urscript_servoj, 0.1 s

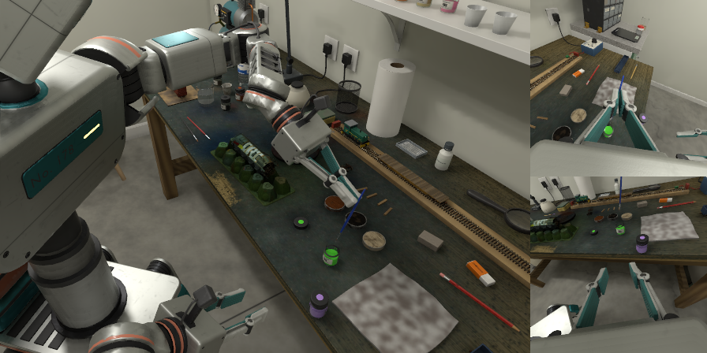R joints 40 46 -37 134 -138 67 -18, 515 -78 74, 40 75 -53, 88 -47 0, 47. L joints 105 50 -88 124 -151 63 43, 667 118 213, 75 -43 -50, -50 -87 0, 2. Torso joints 196. Camera 642 -445 706, -19 75 -64, 97 25 0
servoj([0.6994, 0.7975, -0.6545, 2.3318, -2.4029, 1.1713, -0.3210]) # right
rq_move(172) # right
servoj([1.8367, 0.8652, -1.5397, 2.1576, -2.6307, 1.0913, 0.7590]) # left
rq_move(252) # left
set_torso([0.196])

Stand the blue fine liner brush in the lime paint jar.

servoj([1.8192, 0.8695, -1.5437, 2.1639, -2.6525, 1.0856, 0.7692]) # left
rq_move(255) # left
